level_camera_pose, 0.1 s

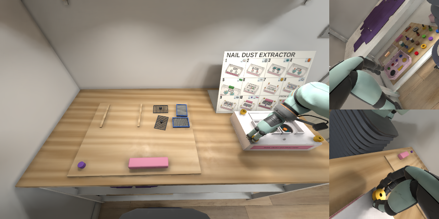R 349 432 233, -1 100 0, -95 -1 -31, 15, tips 12 25 104, 21 53 105, 5 51 104. L -332 843 -104, 0 100 0, 0 0 -100, 81, tips 13 10 103, 18 -89 104, 3 -89 105. Base. Head 0 38. Camera 1312, 0 75 66, 100 0 0
R587608308499600500405499469015t500500500i500500500m500500500 L417711224500600500500500400081t500500500i500500500m500500500 B500500500 E500500

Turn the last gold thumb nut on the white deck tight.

R587608308499600500400499503000t505530487i497484493m499487494
